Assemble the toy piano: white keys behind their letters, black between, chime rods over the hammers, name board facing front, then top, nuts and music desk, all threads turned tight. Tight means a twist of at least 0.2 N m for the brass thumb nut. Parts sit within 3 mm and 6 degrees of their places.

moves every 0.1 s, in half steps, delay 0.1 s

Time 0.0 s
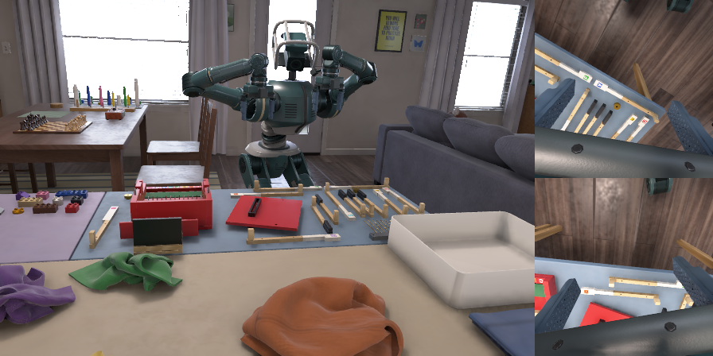C517 R491560647500600499586501551110e424532669 L560551658500600501586500551110e608514713

hold
B501499500
B502495501
B504490502
B507485504
B509481505
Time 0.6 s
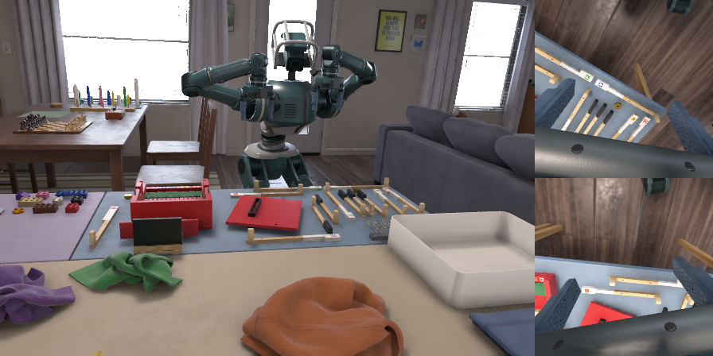C517 R490560645500600499586501551110e422532665 L559551656500600501586500551110e606514710

B511477506
B513473507
B515470507
B516467508
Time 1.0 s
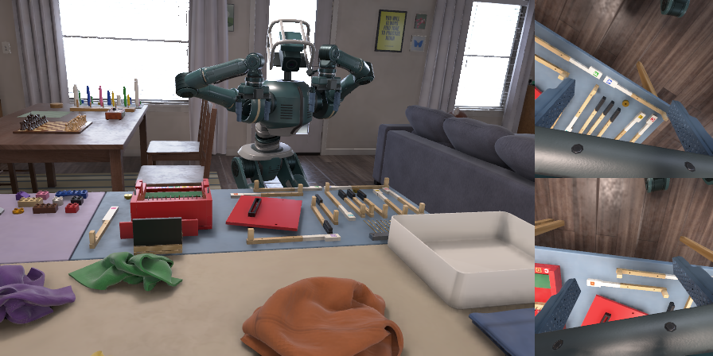C517 R486560635500600499585501553110e418531653 L554551647500600501585500553110e601514702

B517465509
B518463510
B518462510
B519461509
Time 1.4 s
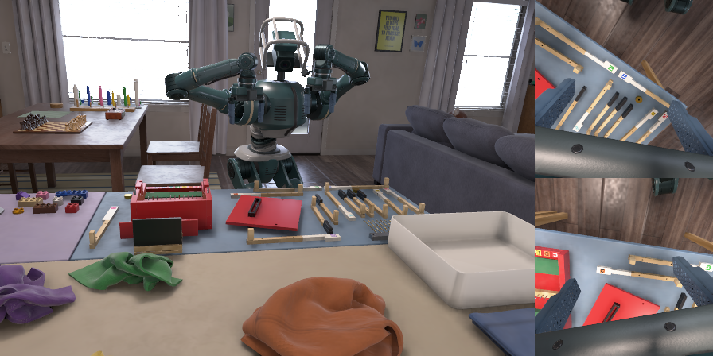C517 R480560620500600499584501555110e411531636 L548551634500600501583500555110e593514689

B519461509
B518462509
B517463510
B517466509
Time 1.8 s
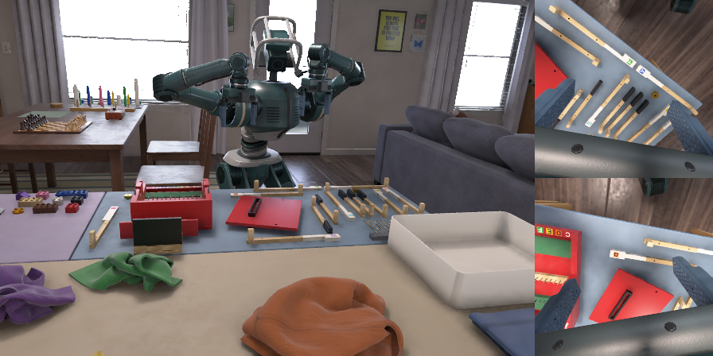C517 R473560602500600499582501557110e405531618 L541551618500600501582500558110e585514677

B516468508
B514471507
B512474506
B510479505
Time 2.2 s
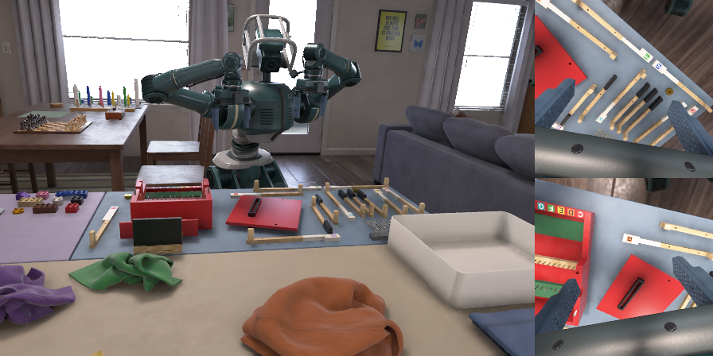C517 R469560589500600499581501559110e400531604 L536551607500600501580500559110e579514666

B508483504
B506487504
B504492503
hold
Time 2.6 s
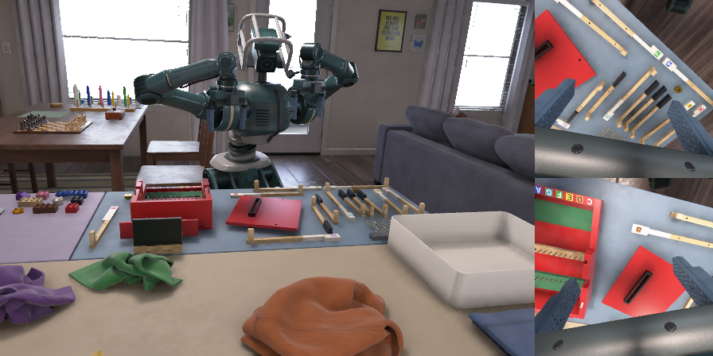C517 R467560583500600499580500560110e398532597 L534551602500600501580500560110e576514661

hold
hold
hold
hold
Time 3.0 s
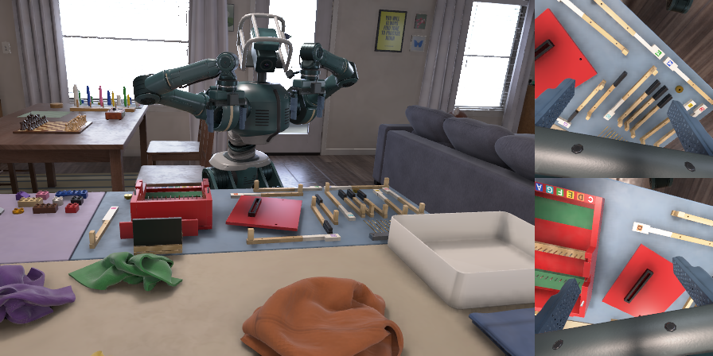C517 R468560583500600499580501560110e398532597 L535551602500600501580500560110e576514662

R527510511500514500460e515488491 L517508523
R555522522500530500460e535476479 L537518546
R584536533500542502460e555458471 L558528570
R599542538500550500460 L567532583
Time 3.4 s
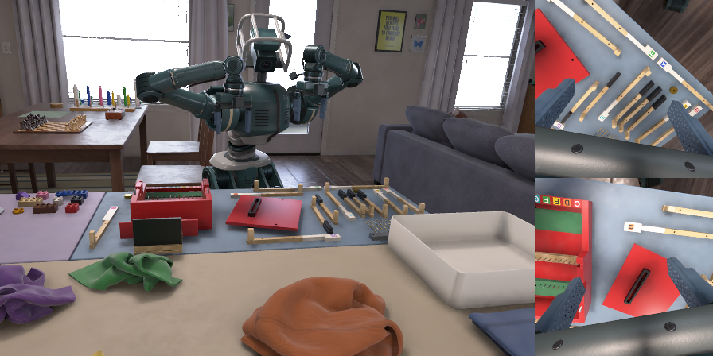C517 R478564587499600499589501545089e405527593 L541554610500600501580500560110e587516668

R606544543500554500460 L570534590500500500500
R608544544500556500460 L571534592
R608544542502556498460e611438485 L571536592e573524592
R608544542502558498460e619444491 L573536592
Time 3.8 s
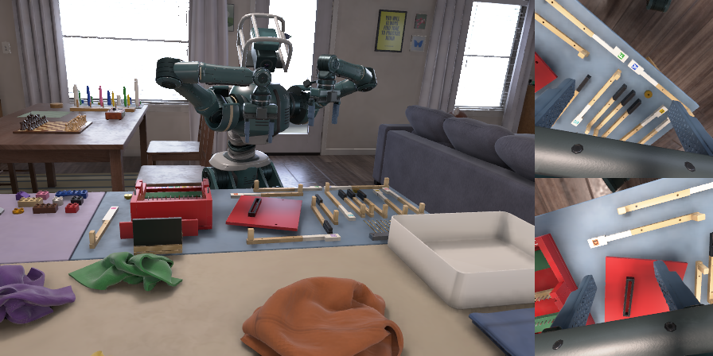C517 R500574596499600500600501507060e426513588 L556562629500600500580500560110e604521686

R610544542500558498467e628454498 L573536592
R610546542500556500500e631466503 L573536592
R610546540500556498500e633476513 L573536592500500498500
R610544540500558498500e632484521 L573534592
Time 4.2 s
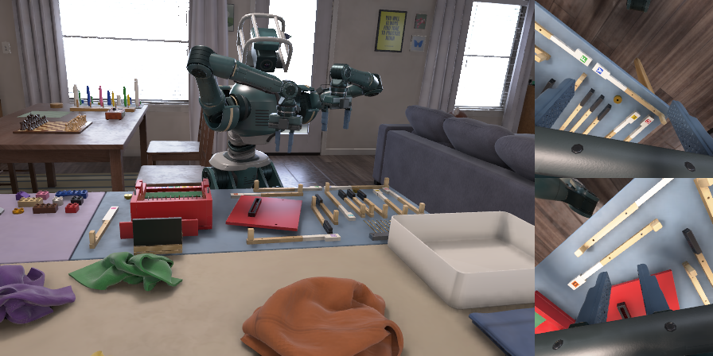C517 R523583604499600500594501467027e453505589 L571569648500600500580500560110e615528708

R610544540500558498500 L571534592
R610544540500556498500 L570534590
R610544540500556498500 L570534588
R610544540498556498500e617520549 L568534587
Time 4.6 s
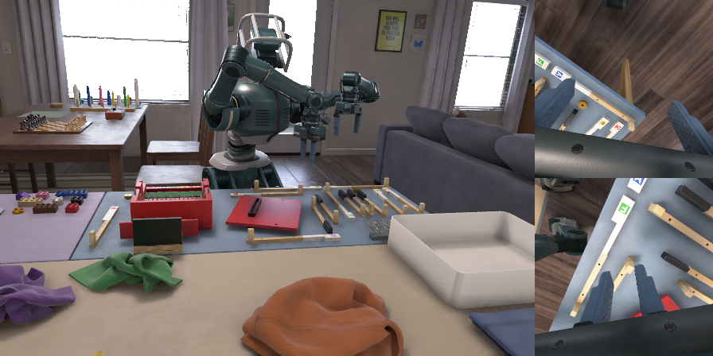C517 R545593613499600501574501433027e479506595 L586576667500600499580501560110e617539734

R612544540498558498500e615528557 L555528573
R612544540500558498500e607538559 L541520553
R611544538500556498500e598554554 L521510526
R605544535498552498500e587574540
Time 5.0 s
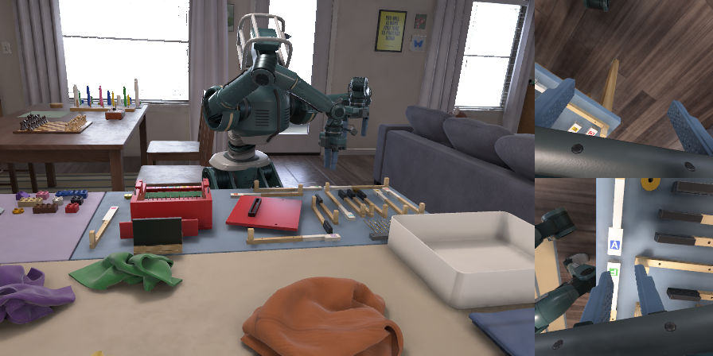C517 R568602622499600500541501409027e502515606 L595581678500600499580501560110e613545749

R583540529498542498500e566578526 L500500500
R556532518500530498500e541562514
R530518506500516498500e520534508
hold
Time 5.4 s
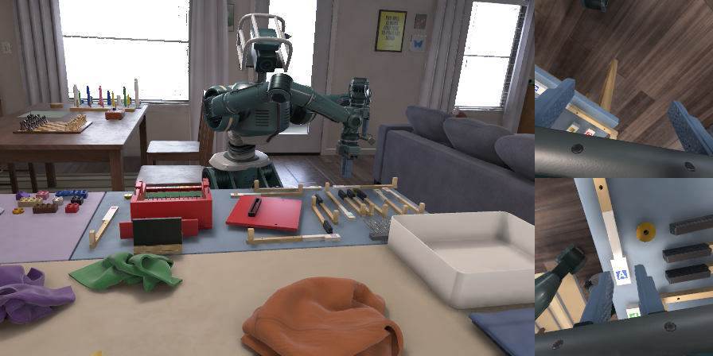C517 R581609627500600500520500402027e512527610 L595581678500600500580500560110e613545749

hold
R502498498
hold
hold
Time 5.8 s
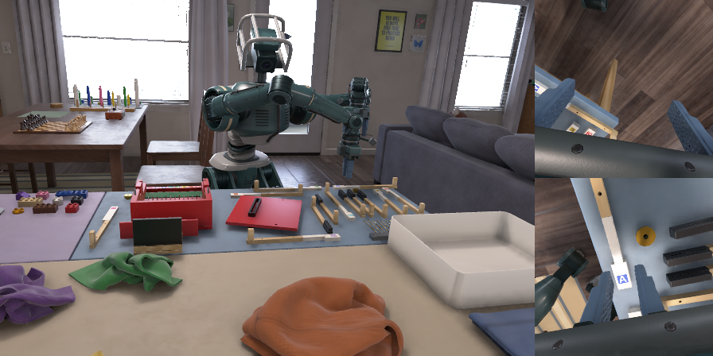C517 R581609627500600500519500402027e512528610 L595581678500600500580500560110e613545749

R483488495500500500497e484492481
R460478492500500500497e467480464
R430478483e445466449 L500500500
R408488479
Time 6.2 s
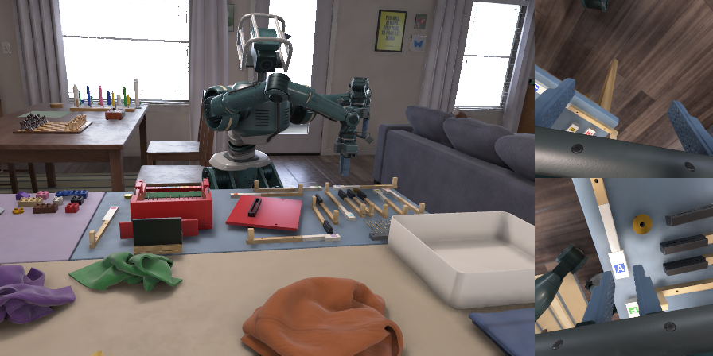C517 R573606625500600500519500402024e506524604 L595581678500600500580500560110e613545749

R395494475
R392496476500502502500
R393496476
R402502478
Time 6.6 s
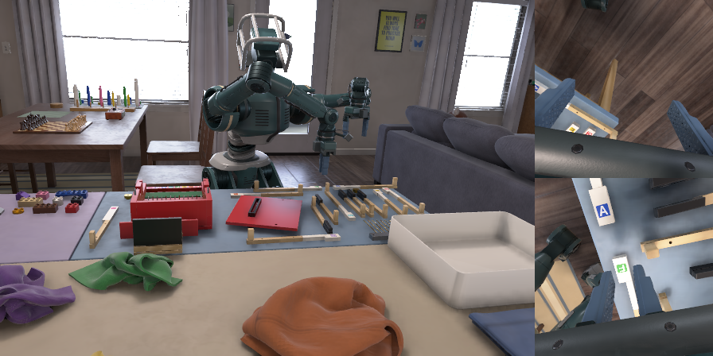C517 R549604619501600500519500402024e489515594 L595581678500600500580500560110e613545749

R430518485
R462532493
R485526497
hold
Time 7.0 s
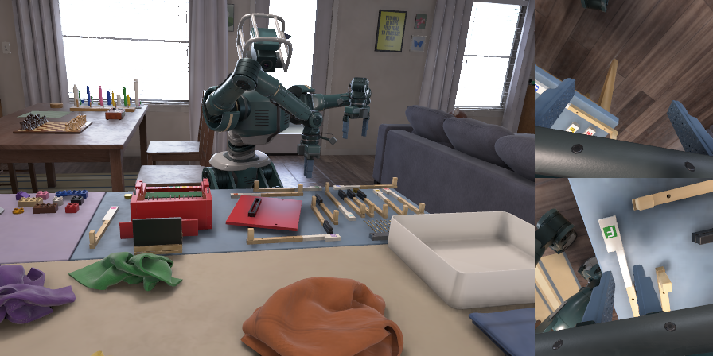C517 R542609618500600500518500402024e483515591 L595581678500600500580500560110e613545749

hold
hold
R490518500e500500500
R480534500e502506498
R477542498e503510495
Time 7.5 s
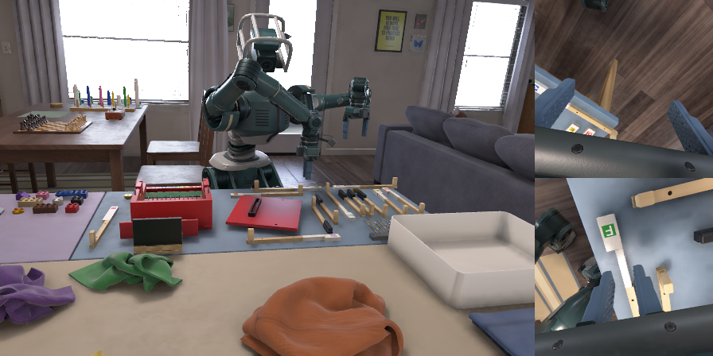C517 R540611618500600500518500402024e483516590 L595581678500600500580500560110e613545749

R484540499
R490534500
R496528499
R500518500
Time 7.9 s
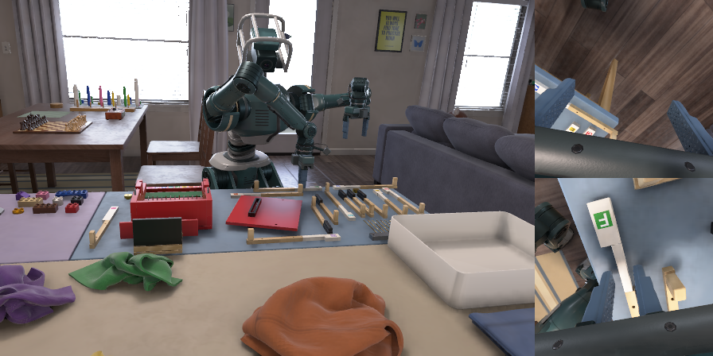C517 R537620617500600500519500402024e485518590 L595581678500600500580500560110e613545749

hold
hold
R500498500500500500476
hold
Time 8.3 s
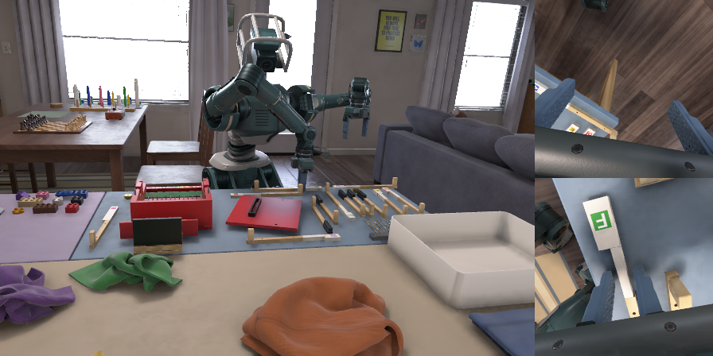C517 R537621618500600500519500402023e485519590 L595581678500600500580500560110e613545749

hold
hold
hold
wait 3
R498470498500498500500
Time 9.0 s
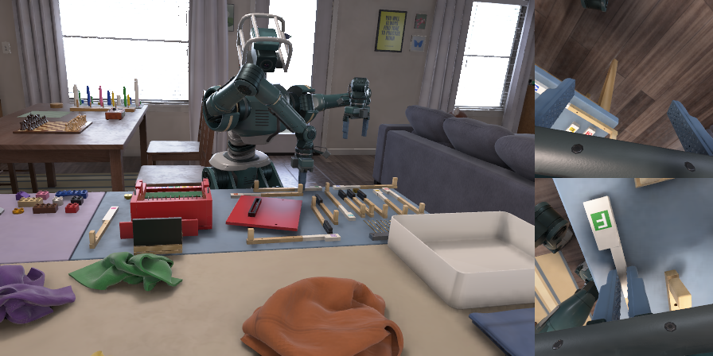C517 R537621618500600500519500402010e485519590 L595581678500600500580500560110e613545749

R493438497500496500500
R478410490500490500500
R457404480500482500500
R430418467502470500500e389468485
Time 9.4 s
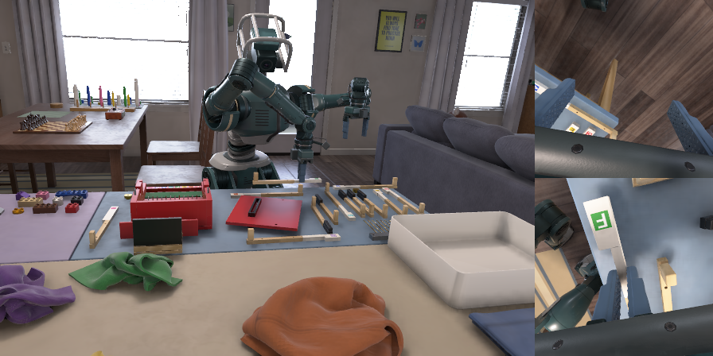C517 R534607616500600500524500403010e473511588 L595581678500600500580500560110e613545749

R408442459502460500500
R395464453500456502500
R390478450500454502500
R389486450500452502500e354554483
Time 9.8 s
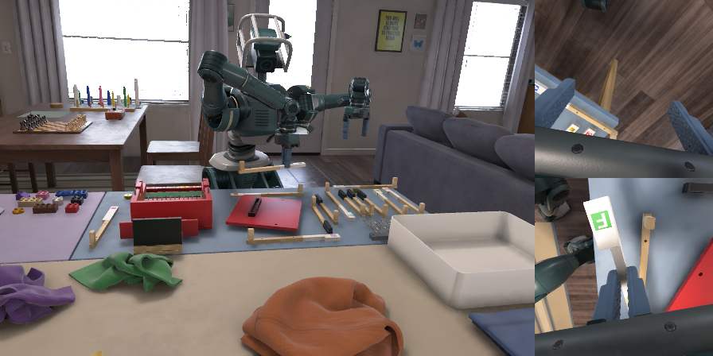C517 R515595607501600500550500413010e445512585 L595581678500600500580500560110e613545749

R388488448500452500500e350572494
R388488448498452500500e351588508
R388486448498452500500e359592527
R388486446498452502500e372590543
